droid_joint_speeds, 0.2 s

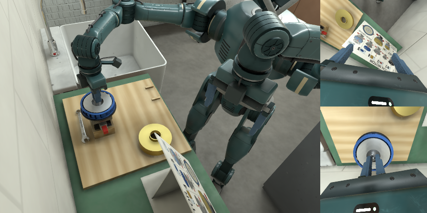R joints 97 45 -90 76 94 -96 45, 546 -296 204, -1 1 -100, 24 97 1, 12. L joints 139 22 -118 75 -46 98 -136, 471 134 413, 0 0 -100, 0 100 0, 110. Torso joints 434. Base. Camera 866 233 839, -52 -40 -75, -66 74 6

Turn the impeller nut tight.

[0.00, 0.01, 0.00, 0.00, 0.01, 0.00, -0.01, 0.53, 0.00, 0.00, 0.00, 0.00, 0.00, 0.00, 0.00, 0.00, 0.000, 0.000, 0.000, 0.00]
